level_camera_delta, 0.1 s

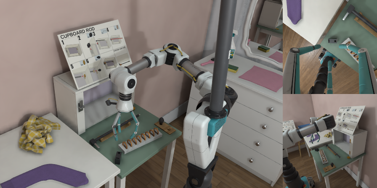R -30 959 1088, -2 98 -18, 61 15 77, 74, tips 0 -44 200, 38 22 200, -38 22 200. Base. Camera 1133, 4 54 84, 100 -7 0

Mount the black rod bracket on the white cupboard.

R499519496499474505499t500500500i500500500m500500500
